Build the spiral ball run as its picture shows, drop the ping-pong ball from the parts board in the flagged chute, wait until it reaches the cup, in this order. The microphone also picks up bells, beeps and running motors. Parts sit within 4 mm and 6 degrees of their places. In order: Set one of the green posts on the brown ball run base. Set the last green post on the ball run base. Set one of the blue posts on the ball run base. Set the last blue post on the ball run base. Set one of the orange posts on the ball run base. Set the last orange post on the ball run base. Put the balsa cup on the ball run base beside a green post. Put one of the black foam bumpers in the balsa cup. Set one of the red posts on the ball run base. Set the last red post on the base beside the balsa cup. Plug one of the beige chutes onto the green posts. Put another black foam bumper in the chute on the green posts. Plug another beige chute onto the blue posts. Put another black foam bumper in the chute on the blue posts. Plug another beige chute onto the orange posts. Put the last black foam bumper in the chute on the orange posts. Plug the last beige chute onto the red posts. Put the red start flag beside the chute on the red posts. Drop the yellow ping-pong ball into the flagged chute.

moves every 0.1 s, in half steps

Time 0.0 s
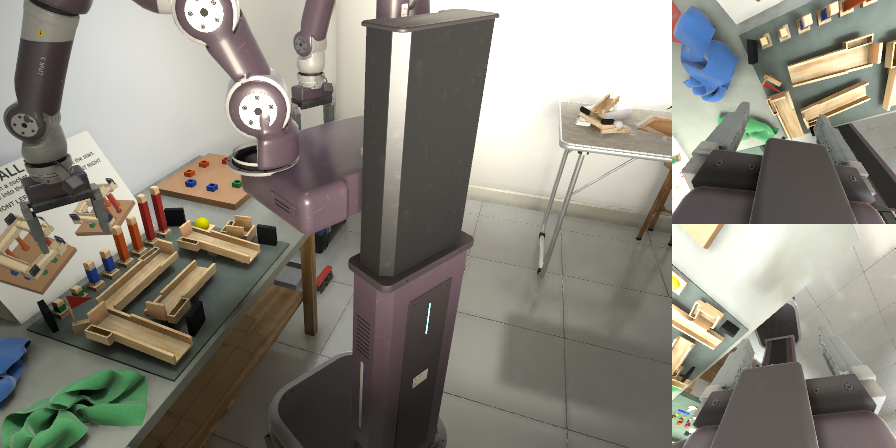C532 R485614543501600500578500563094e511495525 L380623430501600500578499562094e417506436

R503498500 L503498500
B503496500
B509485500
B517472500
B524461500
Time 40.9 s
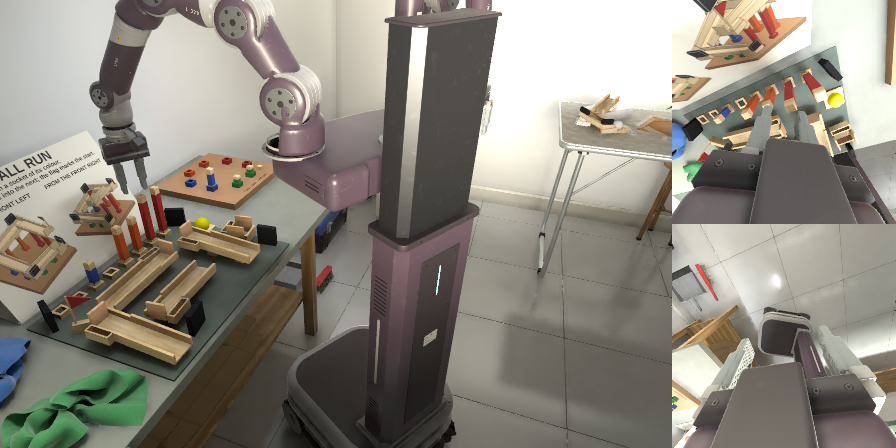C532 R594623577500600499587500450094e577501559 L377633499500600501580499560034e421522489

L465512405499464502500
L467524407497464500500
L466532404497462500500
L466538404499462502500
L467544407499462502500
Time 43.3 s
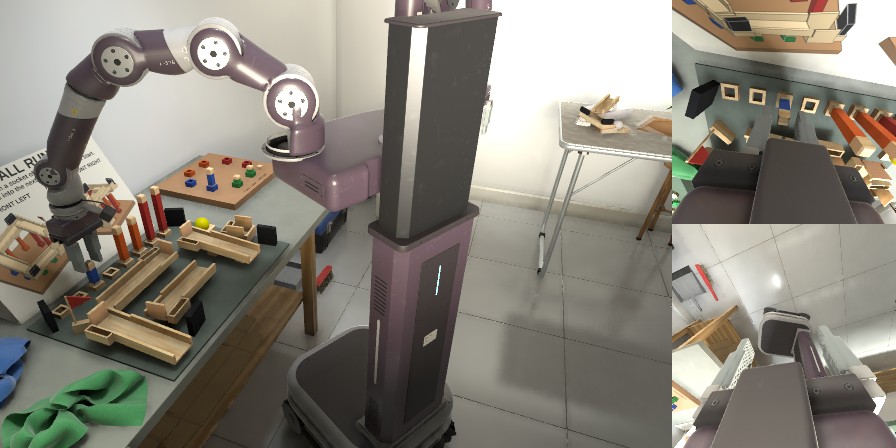C532 R594623577500600499587500450094e577501559 L363660459500600500537500593034e406548465

L500524500
L500514500
hold
L502500501
L502498501500500500466
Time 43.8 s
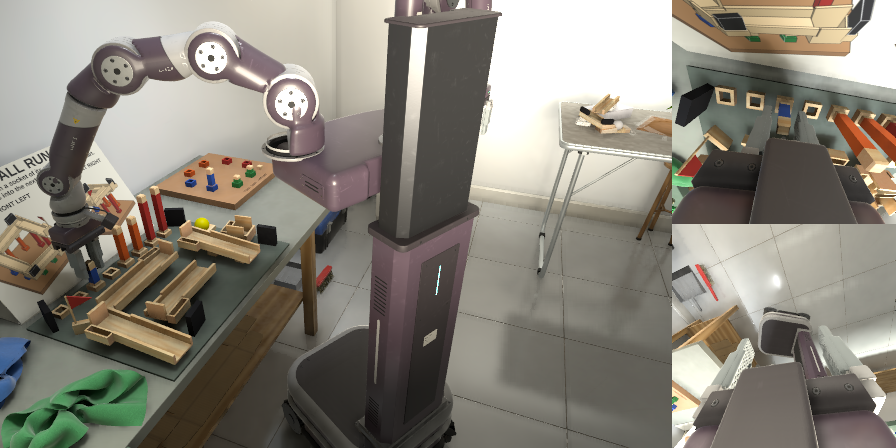C532 R594623577500600499587500450094e577501559 L363664460500600500537500593034e405551465

hold
hold
hold
L501496498
L503476500
L503450500
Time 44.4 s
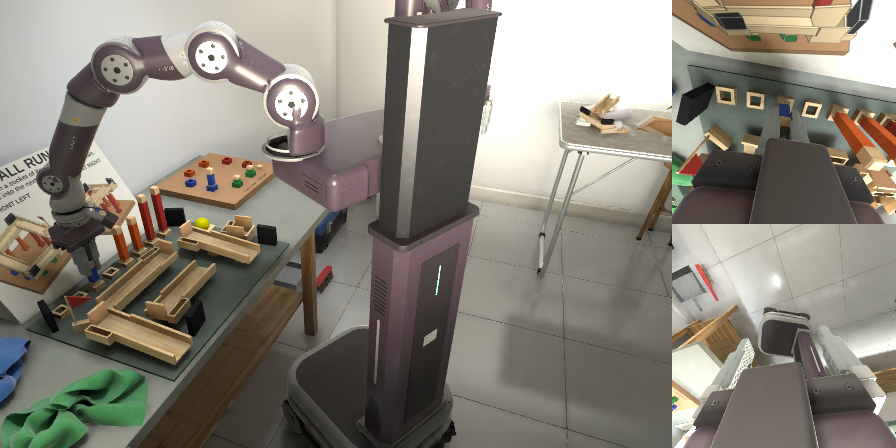C532 R594623577500600499587500450094e577501559 L363662459500600500537500593015e406549465

L502422501
L503402500
L503392500
L503394500
L503414500
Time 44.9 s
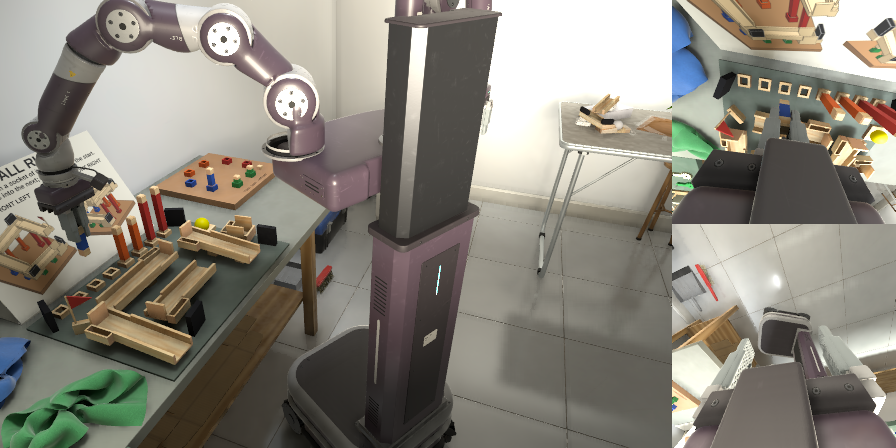C532 R594623577500600499587500450094e577501559 L363638459499600500537500593015e413531466

L503438500
L502466501
hold
hold
hold
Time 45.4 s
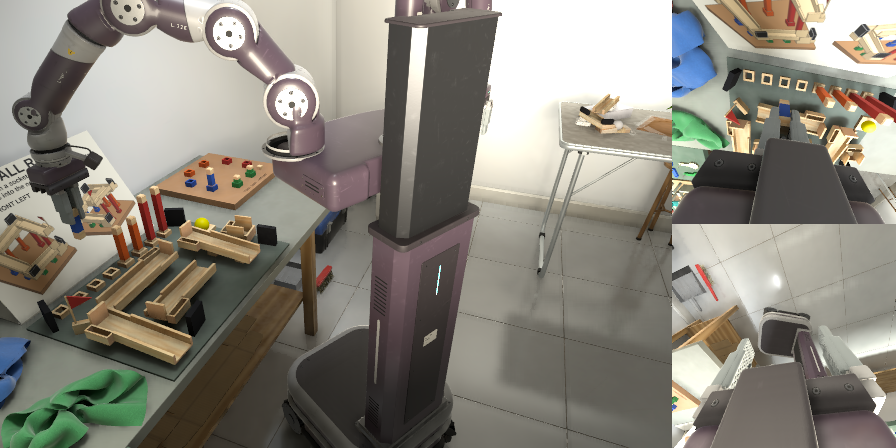C532 R594623577500600499587500450094e577501559 L363630460500600500537500593015e415526466

B501499499
B505494494
B512484485
B521473473
B529463463
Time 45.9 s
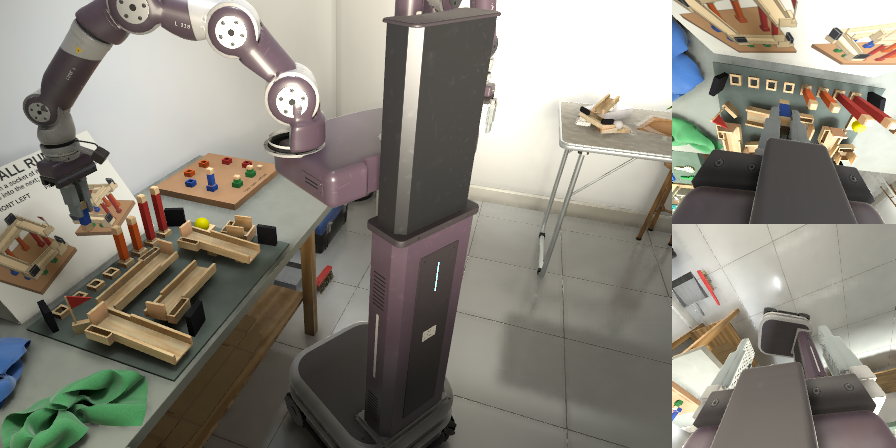C532 R600622580500600500584500446094e582501564 L363630473500600501541499591015e416526478

B534456457
B537451453
B537451452
B535454454
B531459460
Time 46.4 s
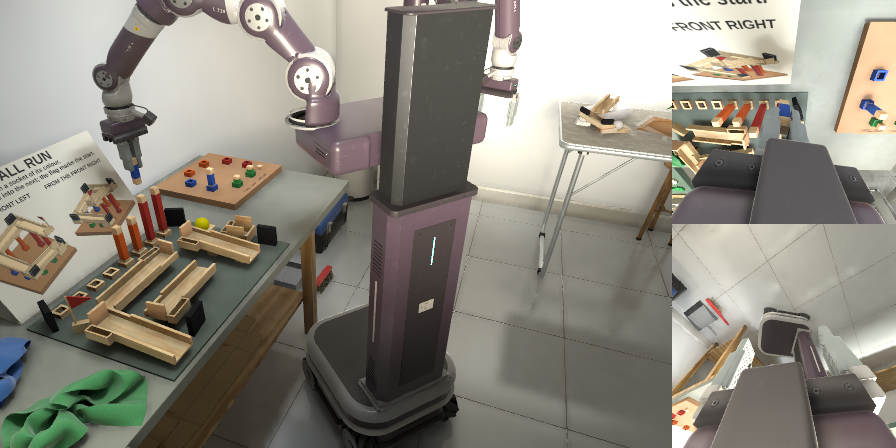C532 R622623598499600499574500433094e601501583 L371630530500600500555500583015e423526525

B525467468
B517478479
B508490490
R496496492501500498500
hold
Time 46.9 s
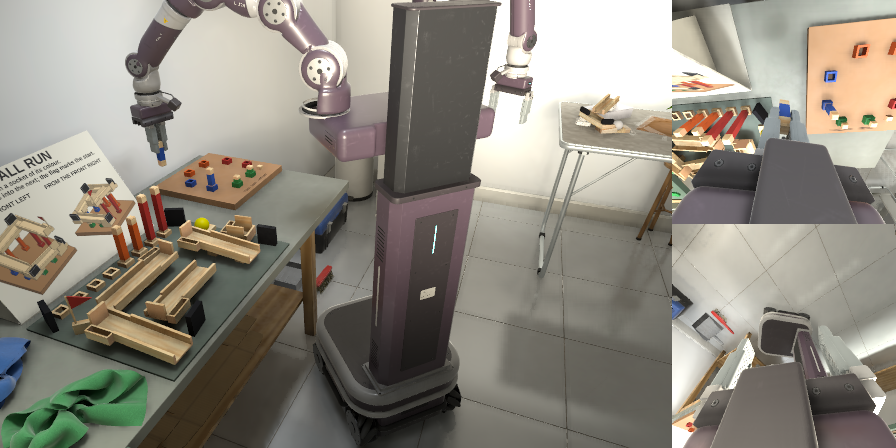C532 R632623603499600499570500428094e610501589 L377630553500600500561500579015e429526544

hold
hold
hold
hold
hold
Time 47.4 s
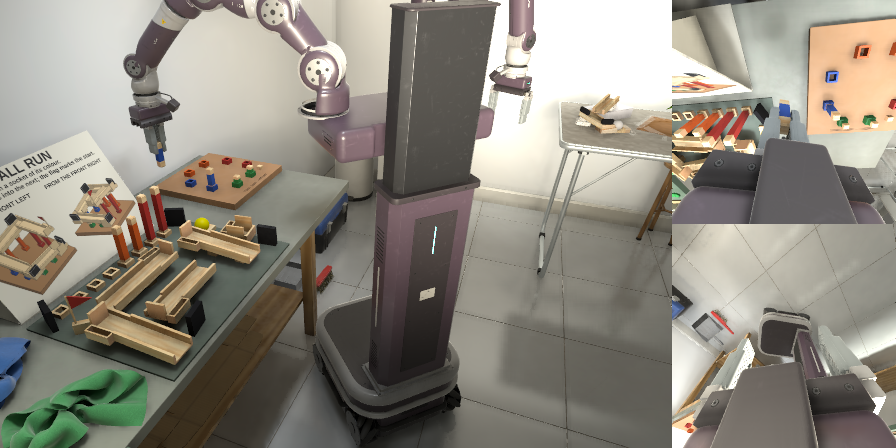C532 R632623603500600499570500428094e610501590 L377630552500600500561500580015e429526544

hold
L505498514500496500500
L510502530500492500500
L516524549500488500500
L521548562500484500500
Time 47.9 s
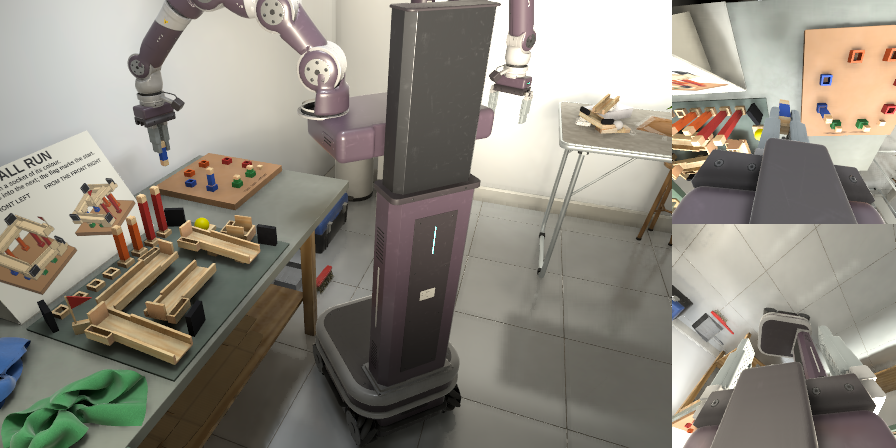C532 R632623603500600500570500428094e610501590 L379632558500600500556500583015e429527547

L523560571502482501500
L522560572502480501500
L523560571502480501500
L522558568502482501500
L517550552502488501500
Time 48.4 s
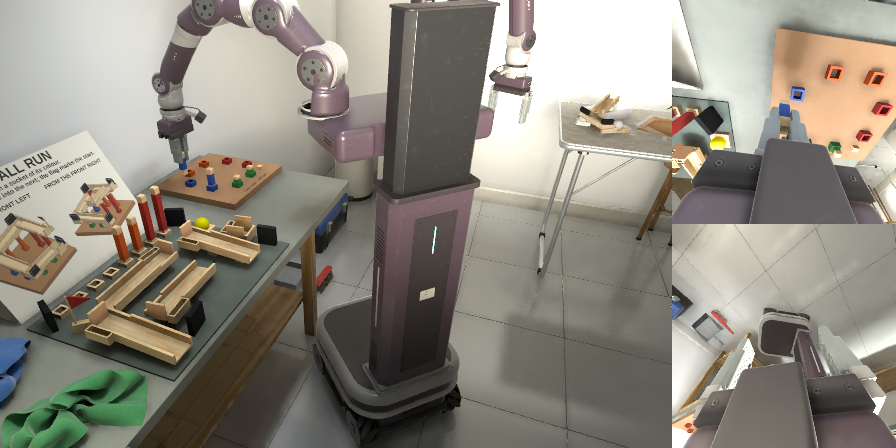C532 R632623603500600499570500428094e610501590 L385648576500600499541501591015e427537560

L511538533502492501500
L507520515
hold
hold
hold
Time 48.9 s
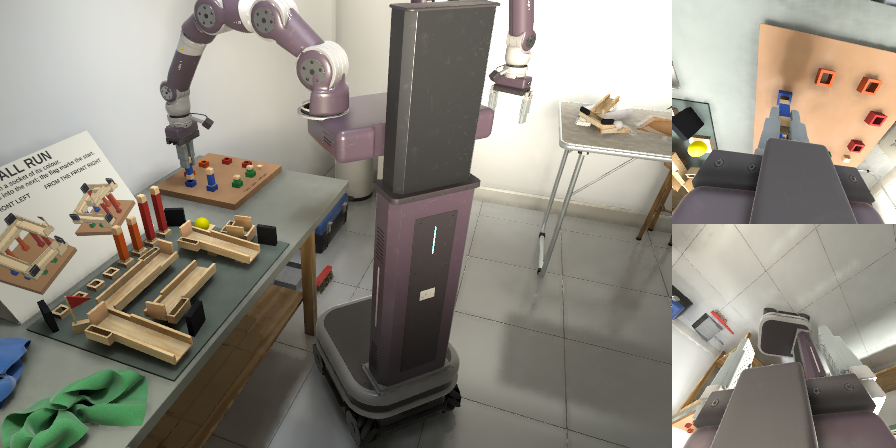C532 R632623603500600499570500428094e610501590 L386653580500600500538500592015e427541563

L500498500
L497502500
L496506502500498500500
L497508500
L500508500
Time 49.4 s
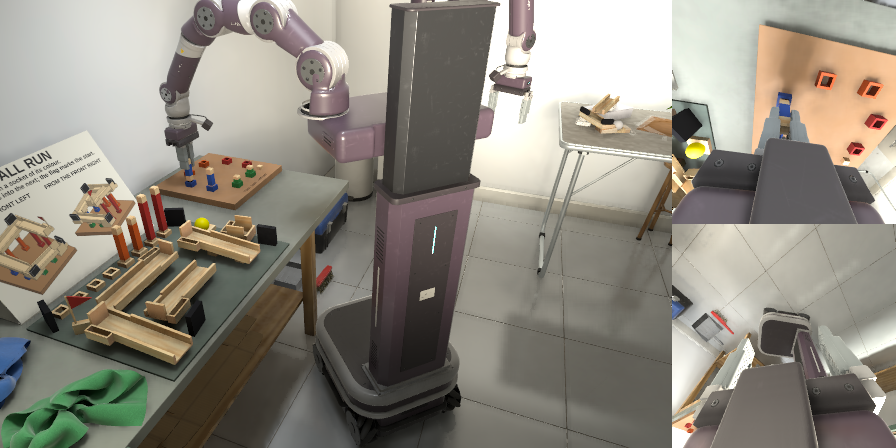C532 R632623603500600499570500428094e610501590 L386655581500600500537500593015e427543563

L501508498
L500510500
L500510500
L500510500
L501510498
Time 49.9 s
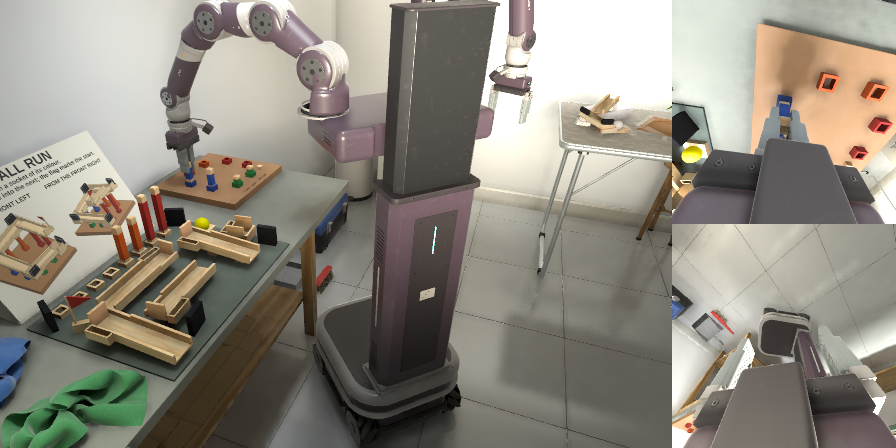C532 R632623603500600499570500428094e610501590 L386658581500600500537500593015e426545563

L501510498
L500508500
L500504500
hold
hold
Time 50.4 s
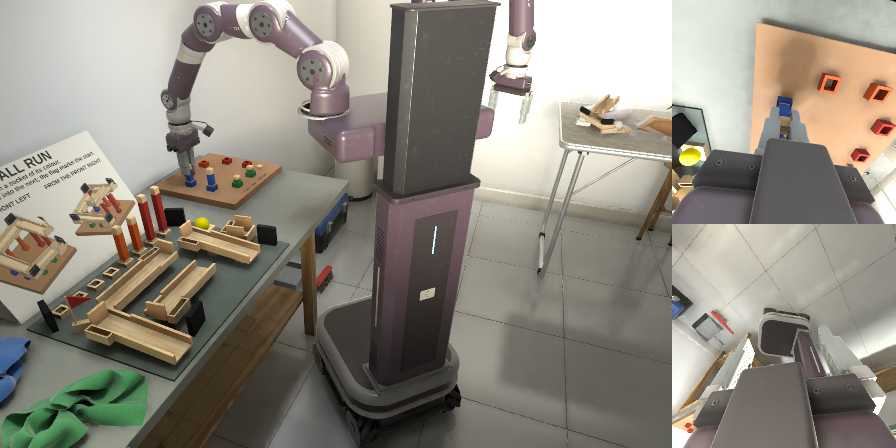C532 R632623603500600499570500428094e610501590 L386659581500600500537500593015e425547563

L500502500500500500515
hold
hold
hold
L501496498
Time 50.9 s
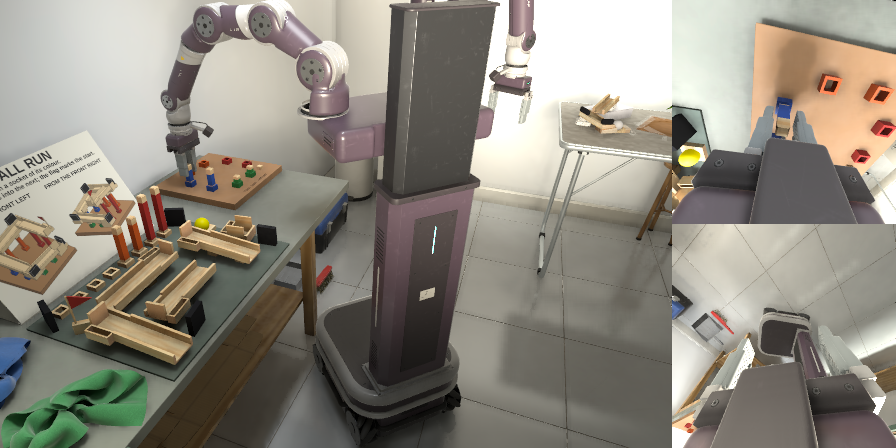C532 R632623603500600499570500428094e610501590 L386660581500600500537500593030e425547563

L501478498
L501456498
L501436488
L500424476
L497436446
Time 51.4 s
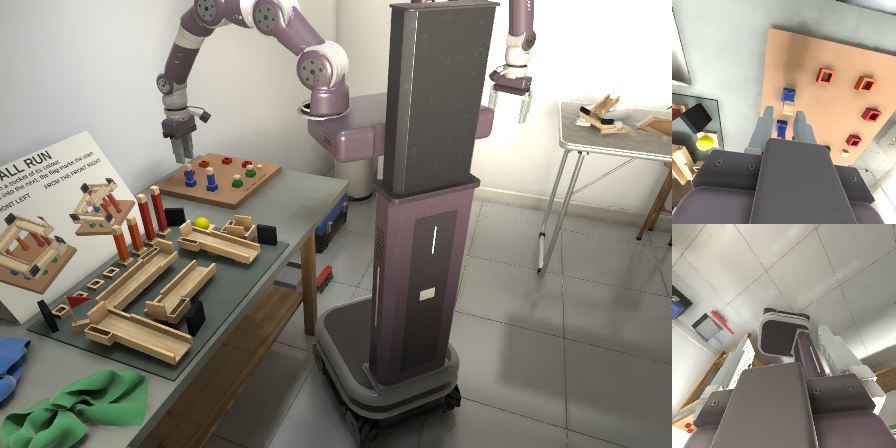C532 R632623603500600499570500428094e610501590 L385646577499600500537500593030e428537561

L493458414
L490476394
L490478391500500500504
L490476394
L490476394498498499500
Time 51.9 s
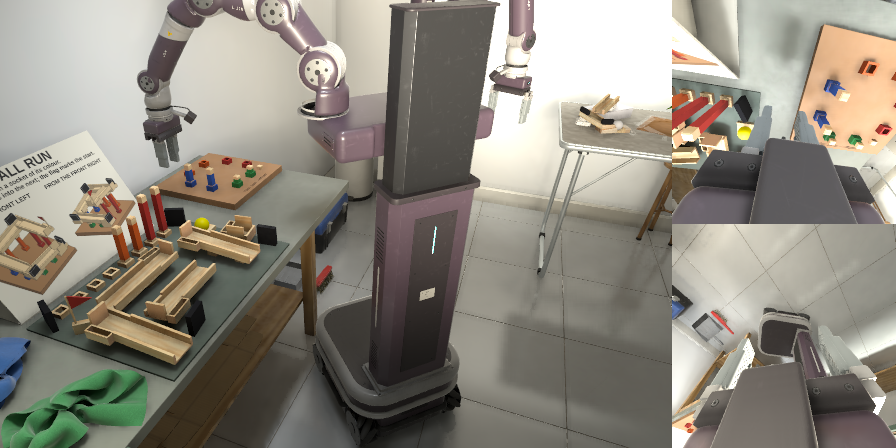C532 R632623603500600500570500428094e610501590 L382639551499600501537499593034e429529545

L492476393
L489476393
L489478393
L490482391
L492488393
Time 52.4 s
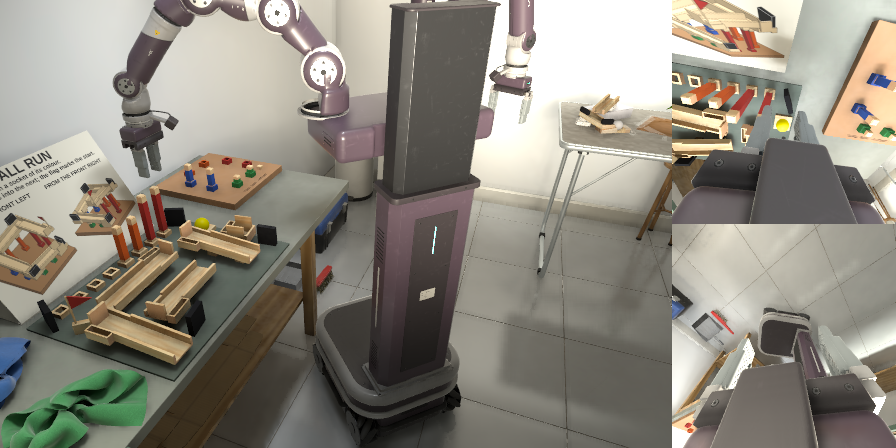C532 R632623603500600500570500428094e610501590 L379634523500600501537499593034e429527530

L490496391
L490502391
L490504391
L491508404
L493512421
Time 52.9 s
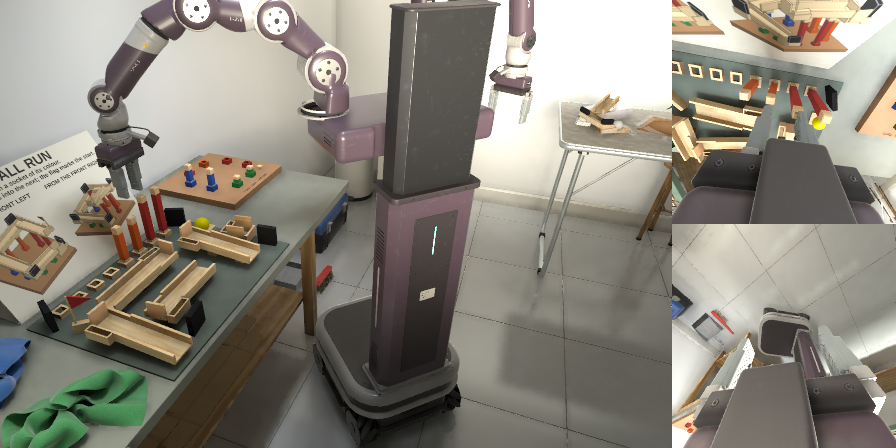C532 R632623602500600500570500428094e610501590 L376635497500600501537499593034e428532514

L496524450
L500536480
L500540497
L499538502
L500524500
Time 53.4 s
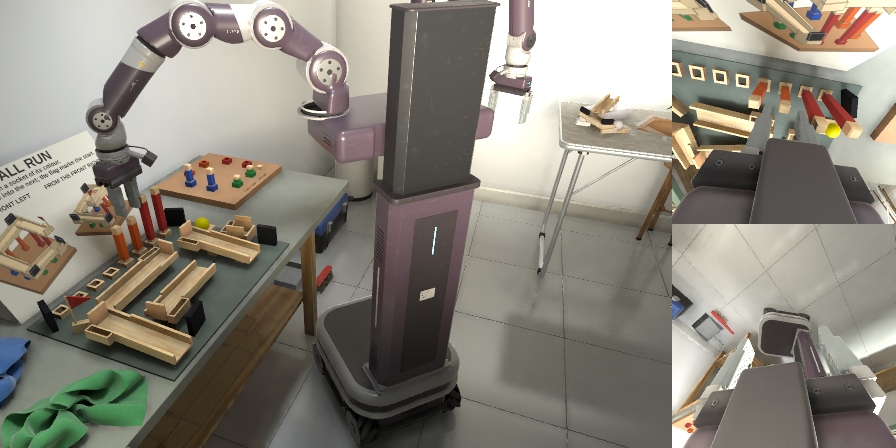C532 R632623603500600500570500428094e610501590 L376644493500600501537499593034e425539510

L502508501
hold
hold
hold
hold
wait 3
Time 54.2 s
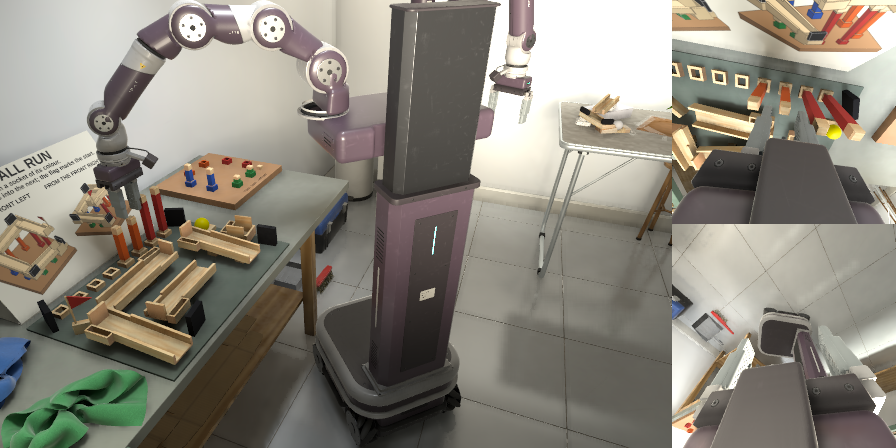C532 R632623602500600500570500428094e610501590 L376644493500600501537500593034e425540510

L499512504498498499500
L496524505
L498532503
L499532502
L502532501
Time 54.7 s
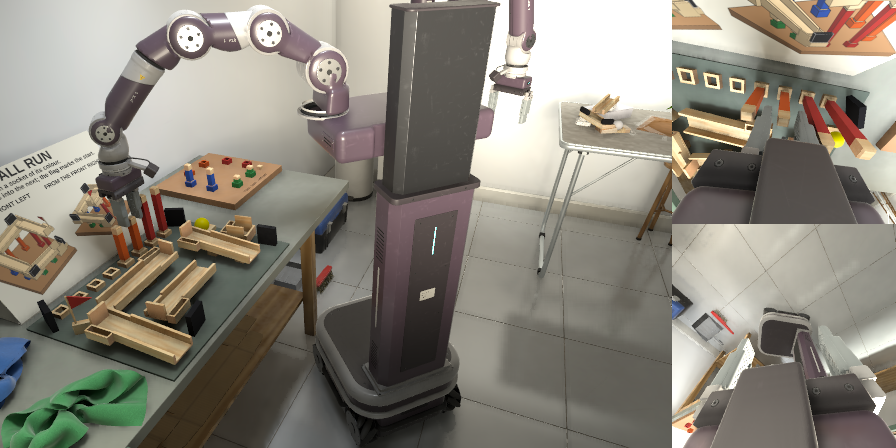C532 R632623602500600500570500428094e610501590 L375652493501600500536500593034e423545510

L502528501
L500516500
hold
hold
L502496501500500500466
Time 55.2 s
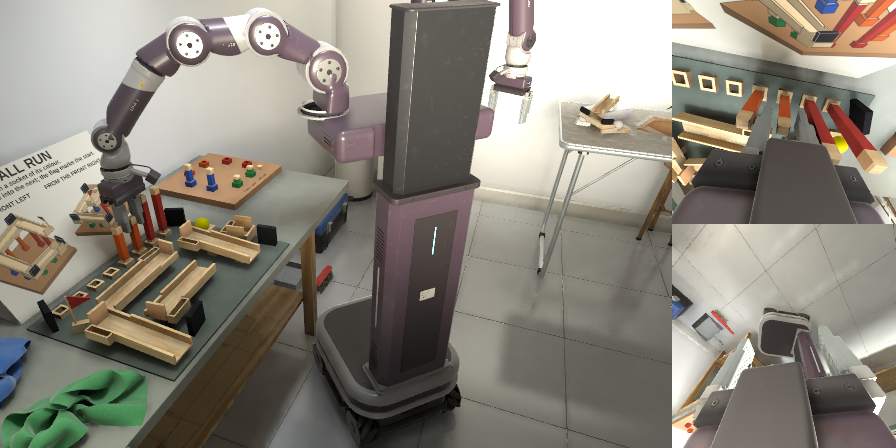C532 R632623602500600500570500428094e610501590 L375655493500600500536500593034e422548510

hold
L502498501
hold
L502494501
L502476501
L502450501
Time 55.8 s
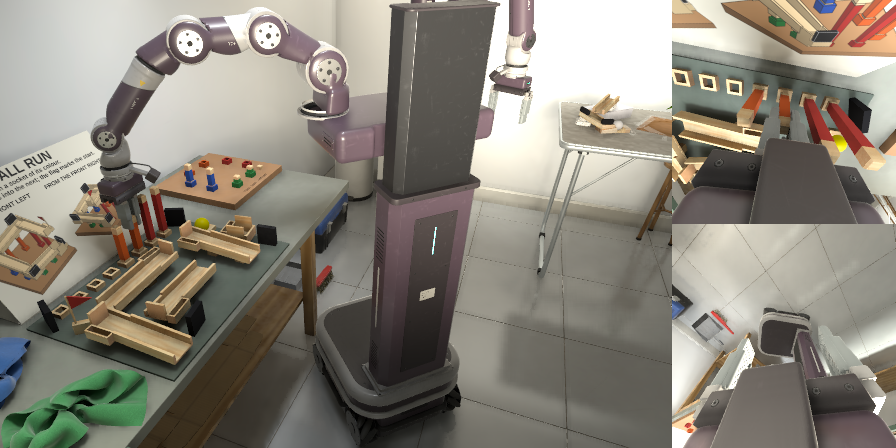C532 R632623602500600500570500428094e610501590 L375653493500600500536500593015e423547510

L503422507
L503402512
L504392518
L504392522
L503394527
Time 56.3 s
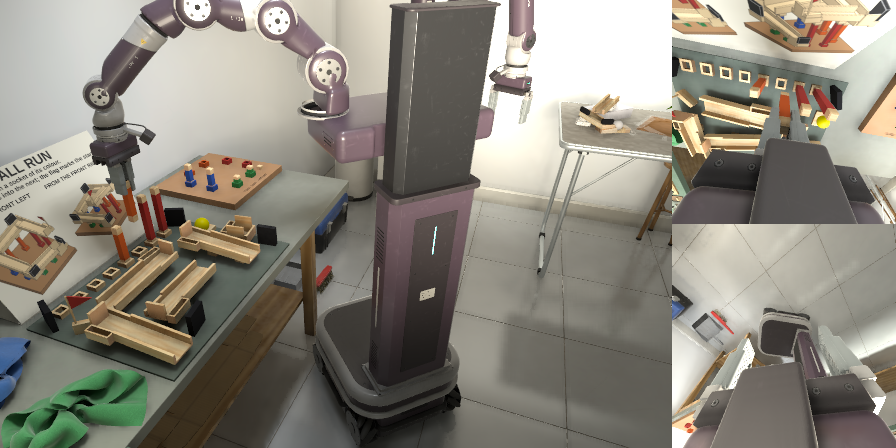C532 R632623602500600500570500428094e610501590 L376629496500600500536500593015e429529514

L503400537
L503428564
L504462590
L504490604
L505506610
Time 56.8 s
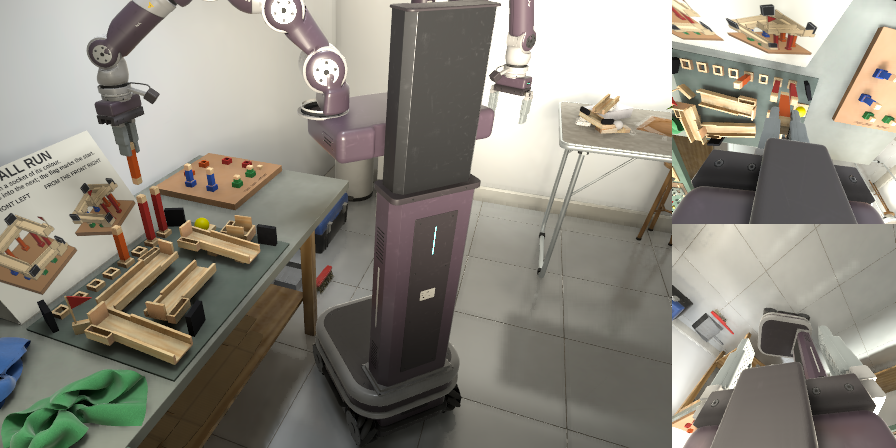C532 R632623603500600500570500428094e610501590 L376614514500600499536501593015e434518525

L505516610
L503520608
L503520608502502501500
L506520608
L506520608
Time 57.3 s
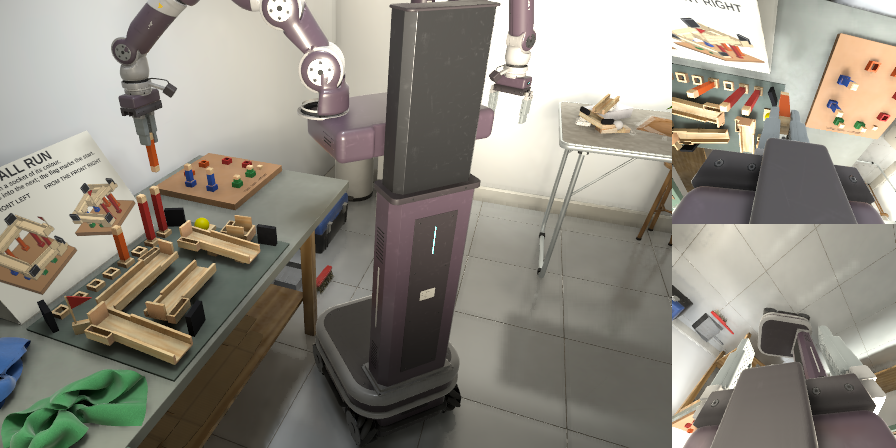C532 R632623603500600500570500428094e610501590 L378619542500600499537501593015e433519539

L503520608
L505522610
L503522608
L503522608
L503522608
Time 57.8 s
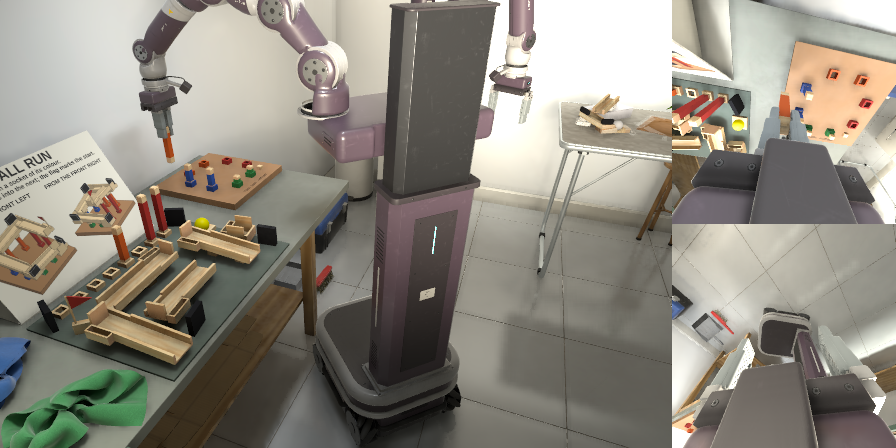C532 R632623603500600500570500428094e610501590 L379625570501600499537501593015e431525554

L505532602503502502500
L504544597
L503558588
L502566578
L502560558
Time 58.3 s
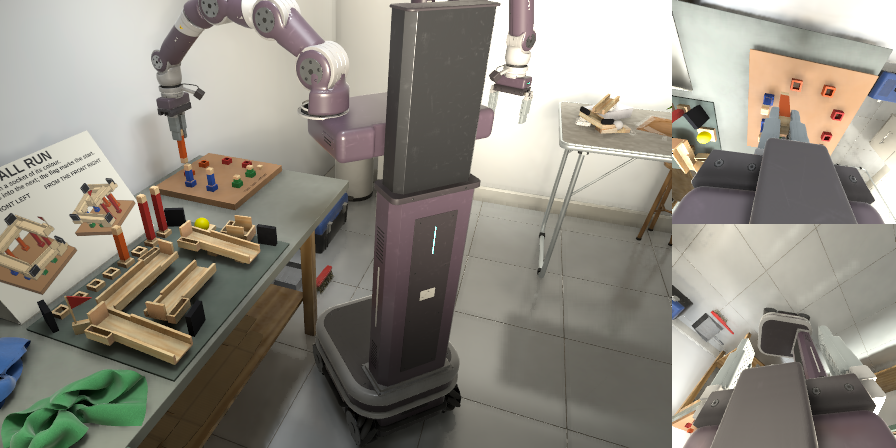C532 R632623603500600499570500428094e610501590 L380638594500600499538501593015e429538568

L502546538
L501524518
L501508506
hold
hold
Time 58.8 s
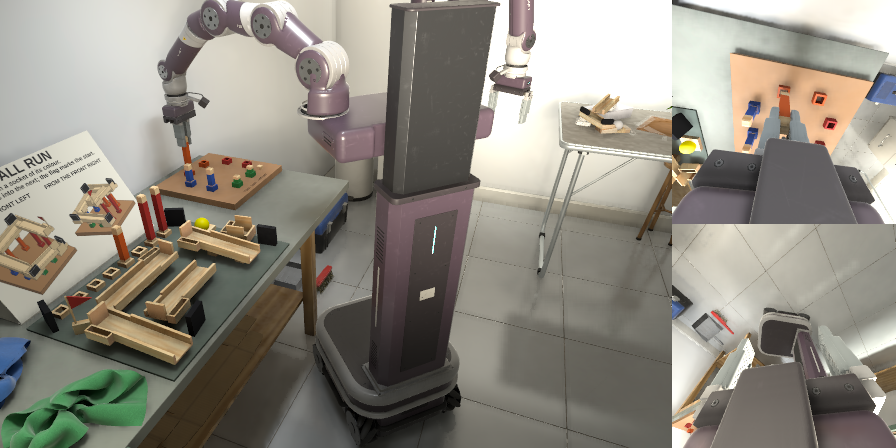C532 R632623603500600499570500428094e610501590 L380644600500600500538500593015e428544572

hold
hold
L501498496
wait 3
L501500498
L501504498
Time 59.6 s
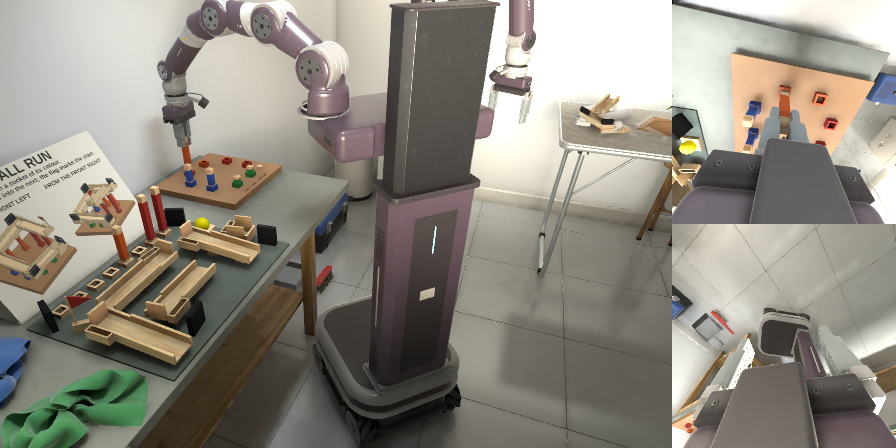C532 R632623603500600499570500428094e610501590 L380644599500600500538500593015e428544571

L501506498
L501508498
L501510498
L500510500
L500510500
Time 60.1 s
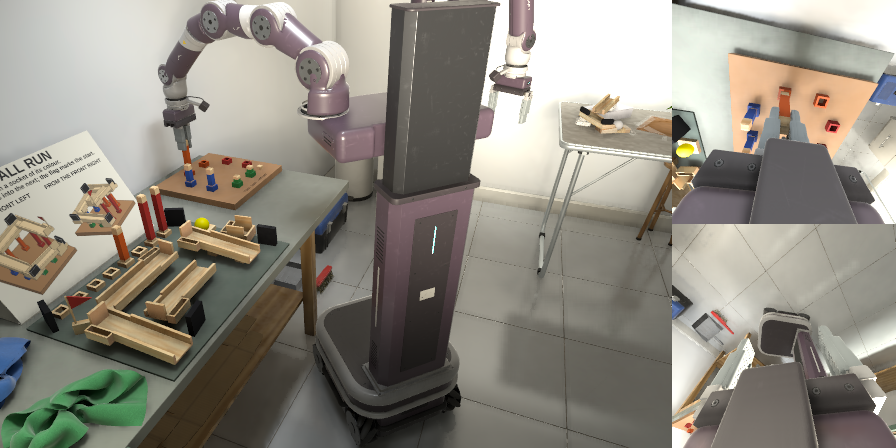C532 R632623603500600499570500428094e610501590 L380647599500600500538500593015e428546572

L501510498
L501510498
L501510498
L501510498
L501508498
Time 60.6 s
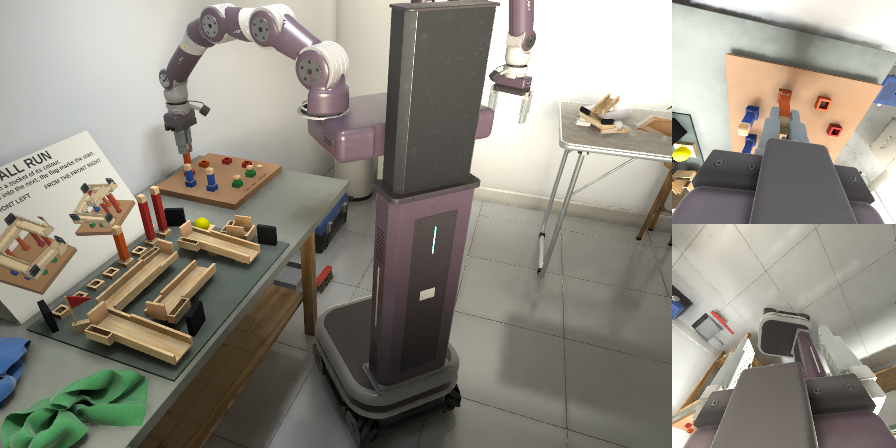C532 R632623603500600499570500428094e610501590 L380650599500600500538500593015e427548572

hold
hold
hold
L501502498500500500515
hold
hold
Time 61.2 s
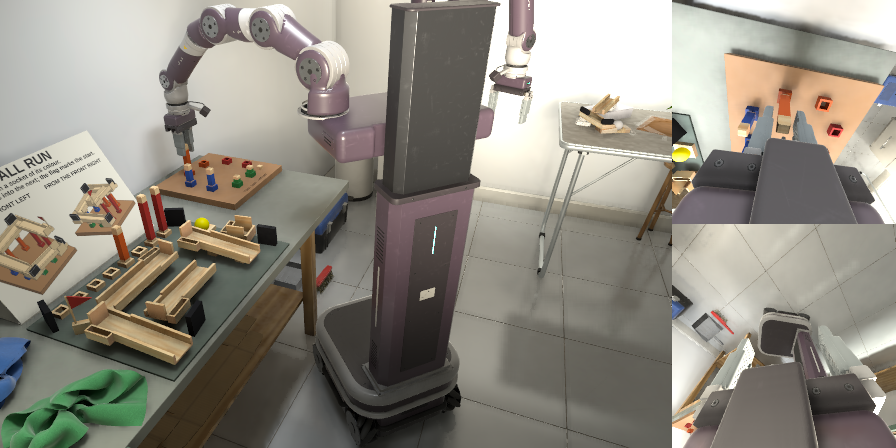C532 R632623603500600499570500428094e610501590 L380651599500600500538500593030e427549572

hold
L500490500
L501470498
L502448494
L501432481
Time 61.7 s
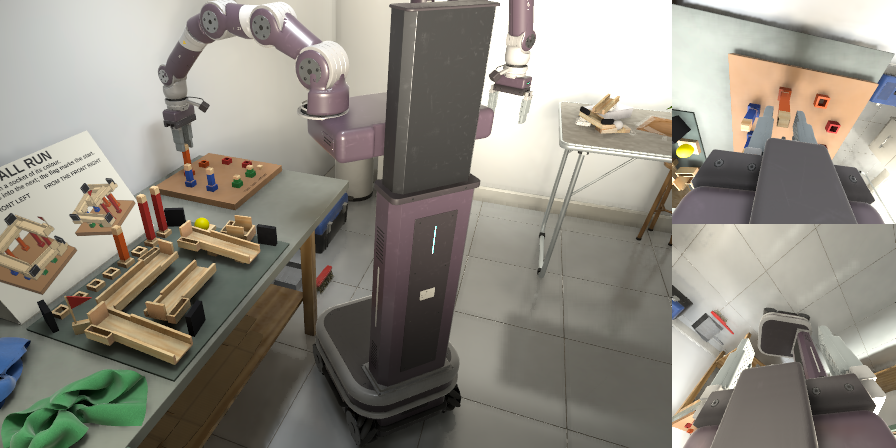C532 R632623603500600499570500428094e610501590 L380645599500600500538500593030e428545571

L498432462
L497456429
L496482403
L494496392
L491496390500500497504
